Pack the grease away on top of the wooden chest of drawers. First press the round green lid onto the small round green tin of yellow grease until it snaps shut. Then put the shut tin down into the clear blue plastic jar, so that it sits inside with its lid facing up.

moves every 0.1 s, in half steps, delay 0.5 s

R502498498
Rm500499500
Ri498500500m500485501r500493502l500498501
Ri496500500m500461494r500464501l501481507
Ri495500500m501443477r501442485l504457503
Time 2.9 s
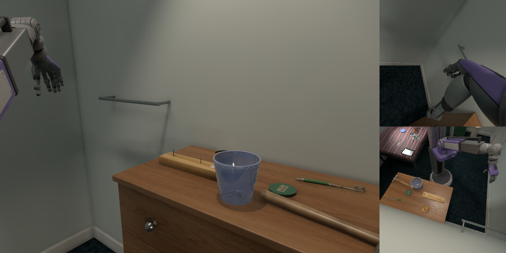C512 R367517491500600500490500599093t515490622i521603619m504605623r487605619l472601598e379478442

Rm502450466r503440464l509440482
Rm502472471r504463462l509453467
Rm501490485r503485473
Rm501497494r501497492l502495488
Rr500499494l502499494
R513500494t500504500i500497501
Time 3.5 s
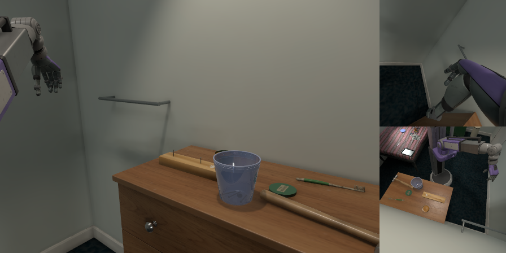C512 R367517491500600500490500599074t515490622i517603619m505554610r487556614l474569605e379478442

R532504489t500505500i499496501r500500497l501499497
R558508480t500505500i499496501
R580512473500502500500t500503500
R599516469
R610518465498504500500
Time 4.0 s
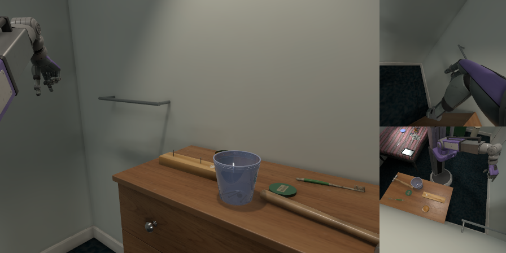C512 R367517491500600500490500599065t515490622i516603619m506536587r491532581l481533574e379478442

R618520462
R621520460
R623520461500504500500
R620520462t500506501i501499501m500500499r500500499
R618520462498504500500t501519501i501487503m500499496r500499496l501500497
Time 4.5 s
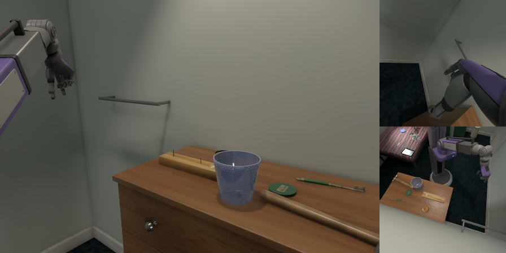C512 R385520485500600500491500600056t515496622i515599620m507536587r491531578l482532570e391481437

R618520462498504500500t500499500i500502500m499500500r500500499l501500500
R618520462498504500500t500495499i500501500r500500501
R618520462498504498500t499490499i499505499m500501502
R618520462498504498500i500501500
R618520462498504498500
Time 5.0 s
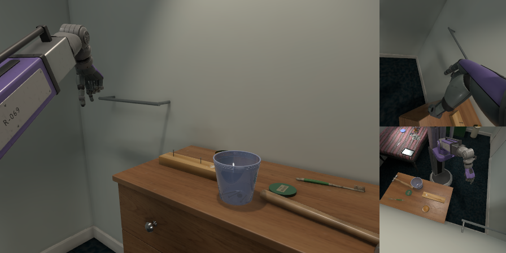C512 R414526476499600500493500600052t515500623i515598620m507536586r491531578l482532570e415486427

R618520462498504500500
R618520462498504500500
R618520462498504498500
R620520462498506498500
R620520462
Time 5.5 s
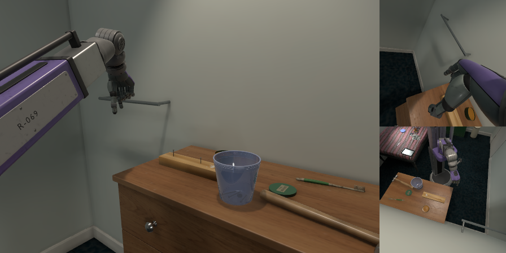C512 R440531467499600499496501600054t515498622i515597621m506536587r491531578l482532570e438491419

R618522462498504500500
R616522462498504498500
R616520462498504498500
R618520462498504498500
R618520462498504500500
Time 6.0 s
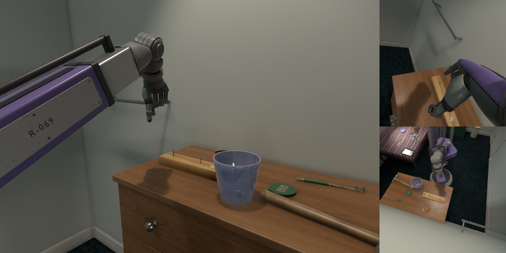C512 R473536457499600498500502600054t515497622i515597620m506536587r491531578l482532570e462495411

R616520464498504500500
R616520464498504498500
R618520462498504498500
R616520462
R616520462498504500500
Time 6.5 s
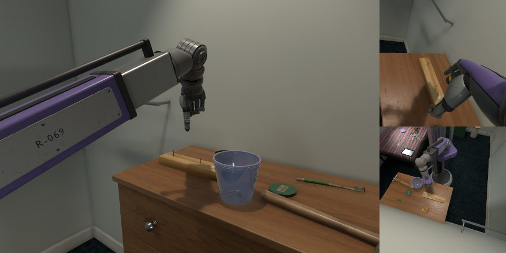C512 R502542447499600496503504600054t515497622i515597620m506536587r491531578l482532570e486499405

R616522462
R614528463
R614534465
R601548467
R588562471
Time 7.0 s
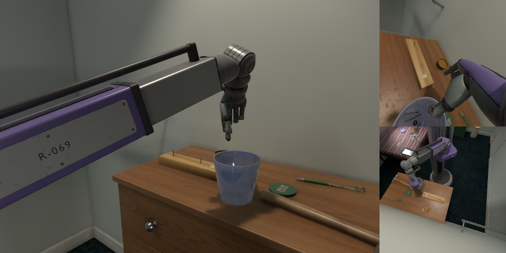C512 R531547437499600495506505600054t515497622i515597620m506536587r491531578l482532570e511502398

R565570479
R543570485
R522562492
R509552495
R502534498500502498500
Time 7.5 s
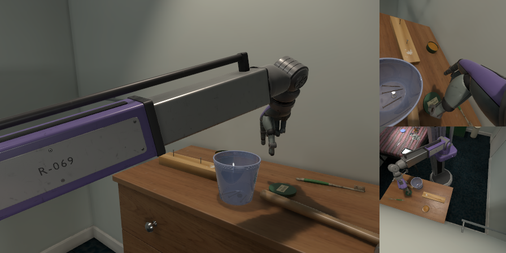C512 R556555429498600495507505600054t515497622i515597620m506536587r491531578l482532570e537509392

R500520500
R498508500
hold
hold
hold
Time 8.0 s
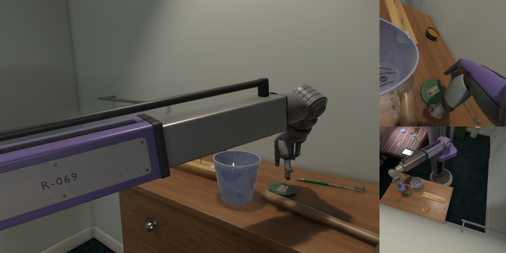C512 R567571426499600495507505600054t515497622i515597620m506536587r491531578l482532570e547523389

hold
hold
hold
R496496499
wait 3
R502510500
R504524503
R506540503
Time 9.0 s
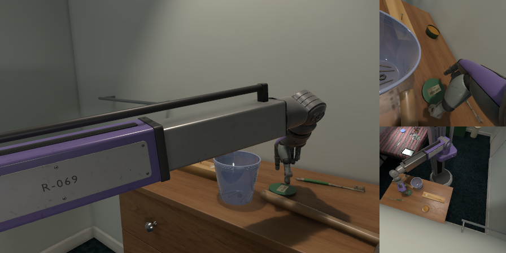C512 R567574426499600495507505600054t515497622i515597620m506536587r491531578l482532570e546525389

R505546505
R504544503
R502536502
R500526500
R500516500
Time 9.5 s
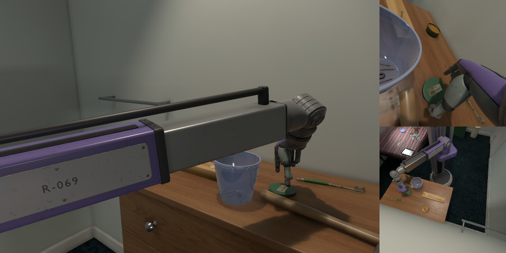C512 R567578426499600495507505600054t515497622i515597620m506536587r491531578l482532570e547527389

R498508500
hold
hold
R498502500t501501500i500498500
R498500500t501506501i500494502m500499498r500499497l501500499
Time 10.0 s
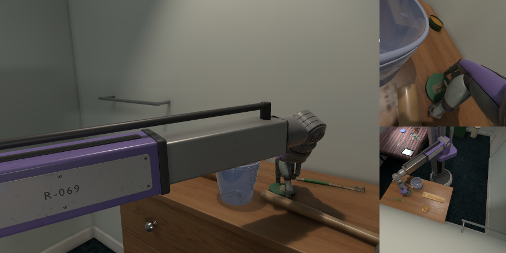C512 R569587427499600495507505600055t515497622i515597620m506536587r491531578l482532570e548536390

Rt501507501i500493502m500498496r500499496l501499496
Rm500498496r500499496
Rt500506500i500494501m500498496r500499496l501499496
Rt500506500i500494501m500498496r500499496l501499496
Rt500506500m500499496r500499496
Rm500499496r500499496l501500497
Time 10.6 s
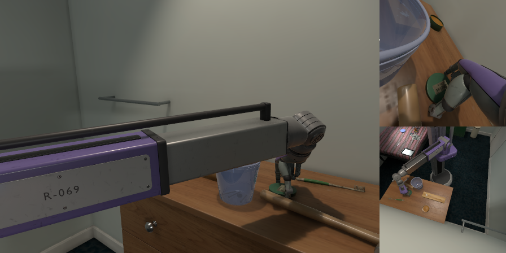C512 R569587427499600495507505600054t515498622i515597620m506536586r491531578l482532570e548536390

Rt500504500m500499496r500499496
R498492500
R498476500m500500497r500500497l501501499
R498448502t500505500i500494501
R494424509r500500497
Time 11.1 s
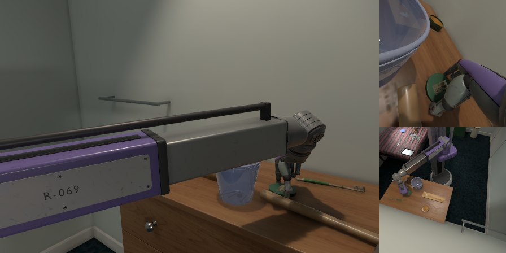C512 R569587427499600495507505600046t515502623i515594621m506533579r492529572l483530563e548536390

R483414527500502500500
R468418555500506500500
R455438583500510500500
R446464600500512500500
R442486610500512500500
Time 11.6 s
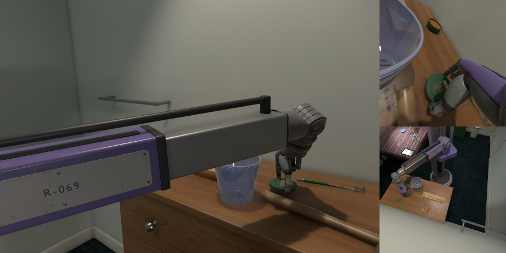C512 R569580427499600495507505600045t515502622i515592621m506533574r492529568l483531560e548532390

R440496609500512500500
R440498611500512500500
R440498609500512498500
R440498607502512498500
R441498605502510500500
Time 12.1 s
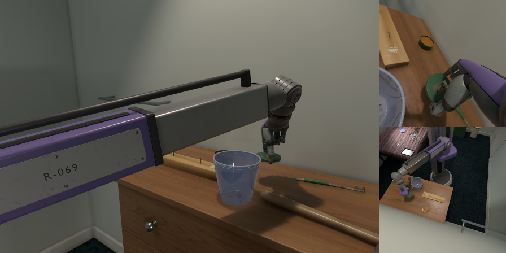C512 R561566442499600495513505599045t515502622i515592621m506533574r492529568l483531560e540518403

R446498598502508500500
R452498587500506500500
R461498574
R467500559
R477502541
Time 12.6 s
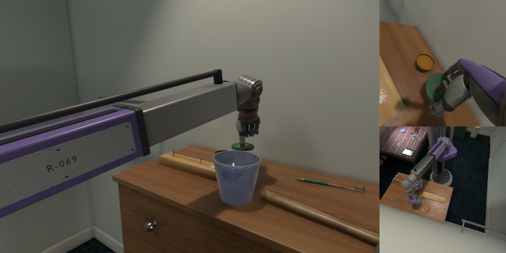C512 R547566469499600494523506597045t515502622i515592621m506533574r492529568l483531560e526518428

R484506524
R492504511
R497502504
hold
hold
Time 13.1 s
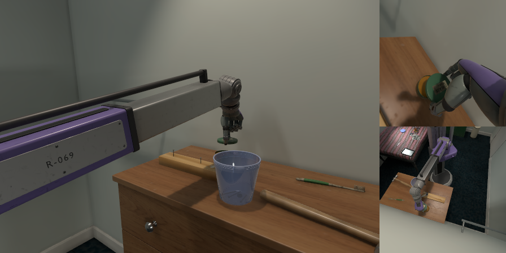C512 R536566491498600494528506596045t515502622i515592621m506533574r492529568l483531560e517518447

R498498498
hold
hold
hold
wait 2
R500496498
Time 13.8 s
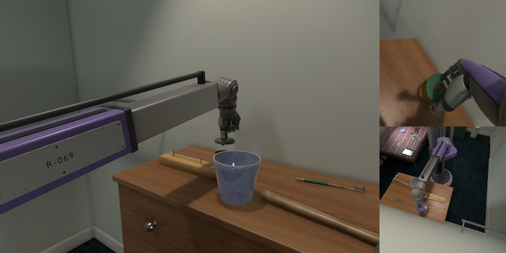C512 R535567494498600494528506596045t515502622i515592621m506533574r492529568l483531560e515519450

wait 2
R498498498
hold
R498504498
R496512497
R496524497
R496534497
R496536497
R498530498
R498524498
R498518498
R498512500
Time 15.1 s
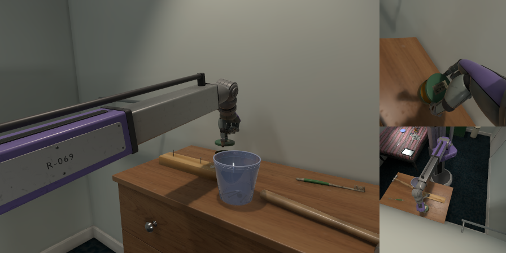C512 R534569494498600495528506596045t515502622i515592621m506533574r492529568l483531560e515521450

R498506500
R498504498
R498504498
R500506498
R500506500
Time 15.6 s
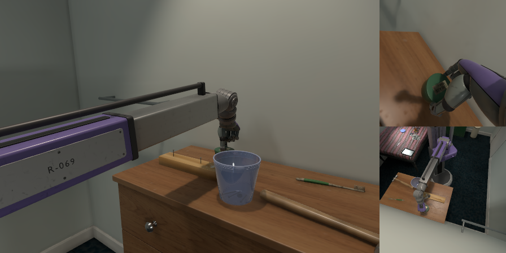C512 R534578494498600495528506596045t515502622i515592621m506533574r492529568l483531560e515528449

hold
R498500498
R498500498
hold
hold
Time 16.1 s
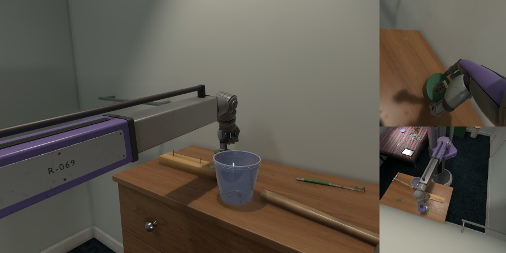C512 R534579494498600494528506596045t515502622i515592621m506533574r492529568l483531560e515530450

R498502498
R498504498
R498506498
R500506500
R500506500
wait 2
R498502498
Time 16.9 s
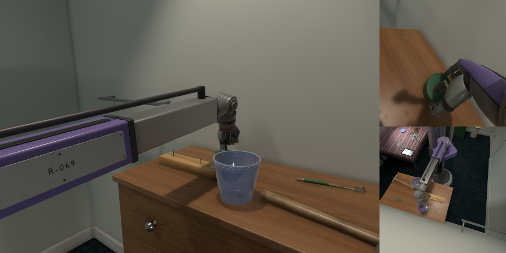C512 R534580494498600495528506596045t515502622i515593621m506533574r492529568l483531560e515530449

hold
Rt501517500i501486502m500500501r500501499l500500502
Rt502531498i502472501
R500506498t503541494i503460498m500500499r500500497l501500500
R500514498t503541493m501500497l501500498
R498522498t503543492i503459497r500500496
R498526498m500500497l500500499
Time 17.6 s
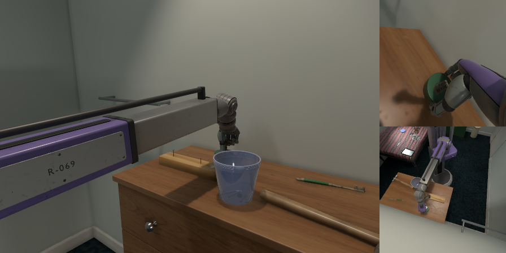C512 R534581494498600495528506596046t515502622i515593621m506533574r492529568l483531560e515531450

R500528498500500500500t503542491i503458496r499500497l500500499
hold
hold
hold
R502510498t503538493i504461498m500500499
